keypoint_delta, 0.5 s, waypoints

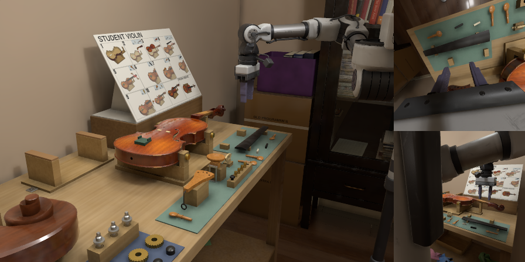R 180 308 1262, 1 100 0, -51 0 -86, 46. Base. Camera 464, 0 33 95, 100 0 0

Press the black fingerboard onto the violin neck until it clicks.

R508520506510499494490499508 B500500500
